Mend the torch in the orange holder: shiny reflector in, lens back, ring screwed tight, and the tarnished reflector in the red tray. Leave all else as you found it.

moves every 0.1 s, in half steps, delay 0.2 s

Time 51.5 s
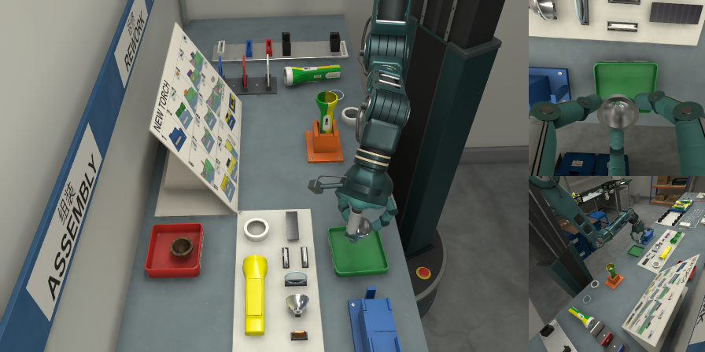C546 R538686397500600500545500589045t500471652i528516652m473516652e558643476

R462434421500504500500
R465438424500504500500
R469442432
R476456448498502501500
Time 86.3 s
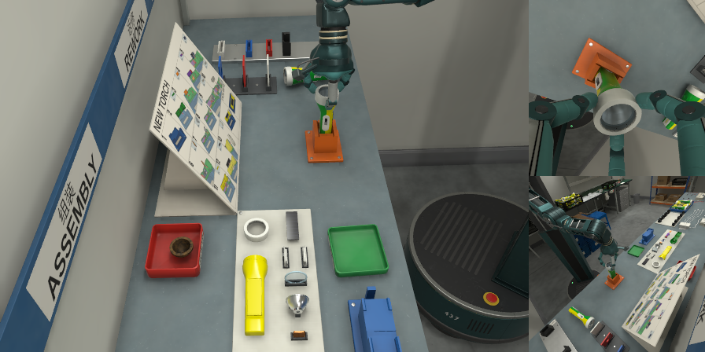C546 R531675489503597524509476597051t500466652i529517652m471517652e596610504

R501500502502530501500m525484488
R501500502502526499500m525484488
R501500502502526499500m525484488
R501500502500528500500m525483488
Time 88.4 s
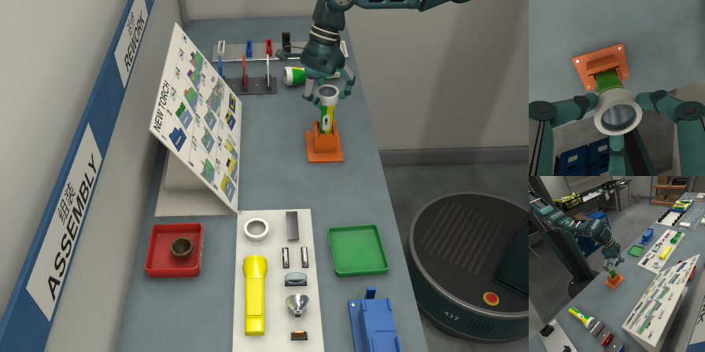C546 R531675489517597517568476570052t500467652i530517652m470517653e598613504

R500500500502498499500t500499500
R500496500501498502500t500499500i501501500m499501500
R502482501497500503500t500498500i502501500m499501500
R502464501493502506500t500493500i506503500m494503500
R501440502489502511500t500487500i511506500m490506499
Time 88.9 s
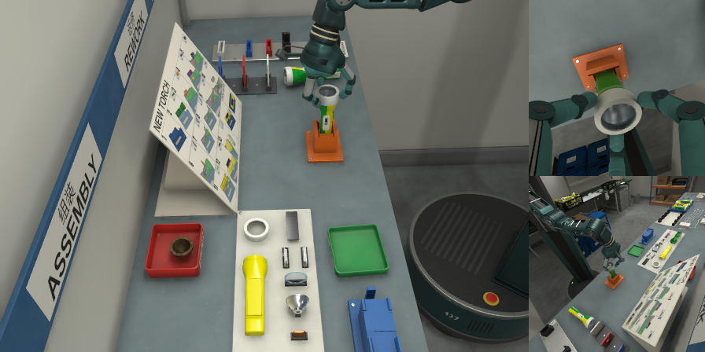C546 R531674489516597516567477571056t500464652i532518652m468519653e599614504

R505426503485500514500t500484500i514508500m486508499
R514418507483500515500t500483500i516509500m485509499
R527424507485500514500t500483500i516509500m484509500
R537444509488500509500t500482500i516509500m484509500
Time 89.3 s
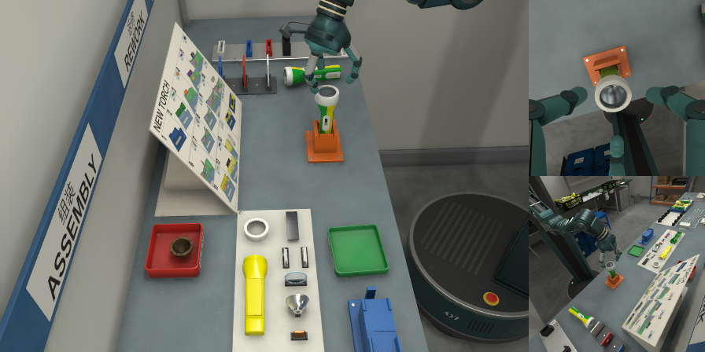C546 R532659489506600506569491572089t500447652i546526652m454526652e603620508

R544464509493500504500t500484500i516509500m484509500
R540484510496500501500t500485500i516509500m485509500
R531494506t500487500i512507500m488507500
R515500502t500491500m493504500
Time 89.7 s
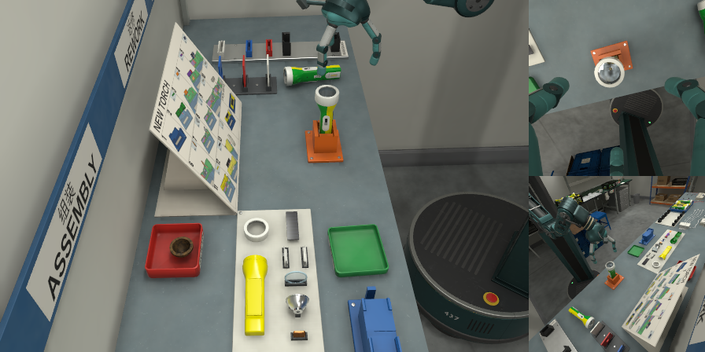C546 R540650491500600500569500572135t500425653i566538653m434538653e609626511

R504500501
Rt500498500
hold
hold
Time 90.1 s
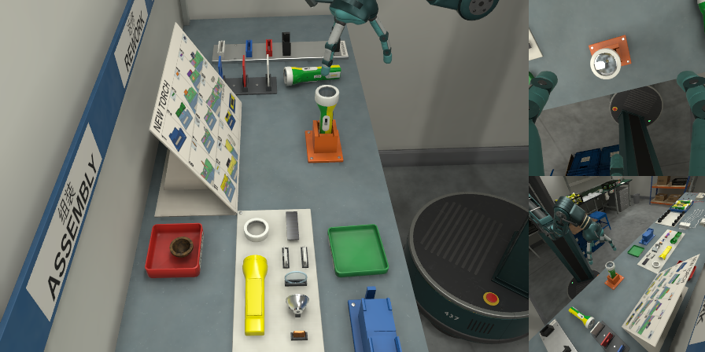C546 R542650491500600500569500572148t500416653i573542653m427542653e610627511

hold
R500500500
R498502501
hold
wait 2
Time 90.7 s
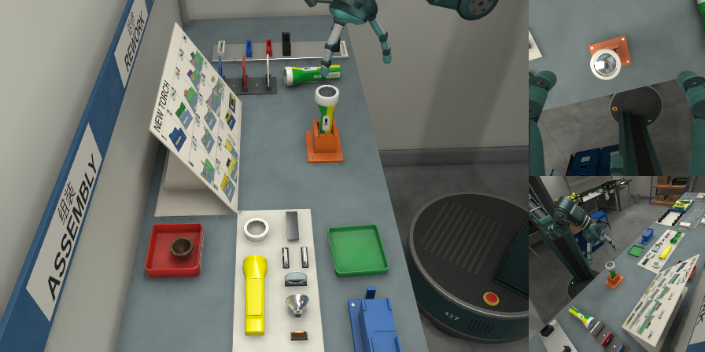C546 R542651491501600500569500572148t500415653i573542653m427542653e610627511

hold
hold
hold
hold
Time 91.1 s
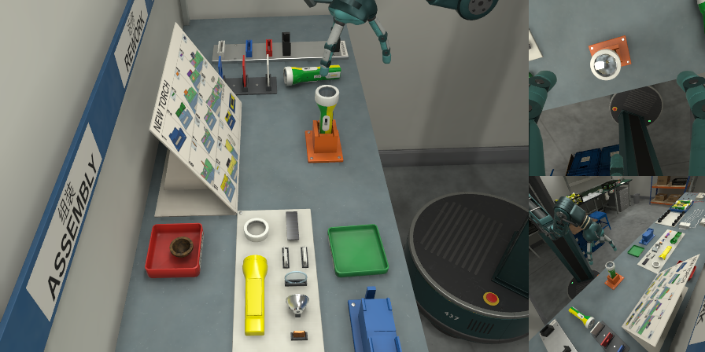C546 R542651491500600500569500572148t500415653i573542653m427542653e610627511

hold
hold
hold
hold
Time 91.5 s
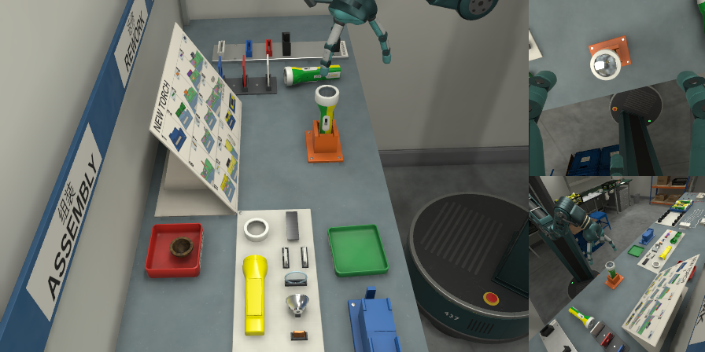C546 R541651491500600500569500572148t500415653i573542653m427542653e610627511

done
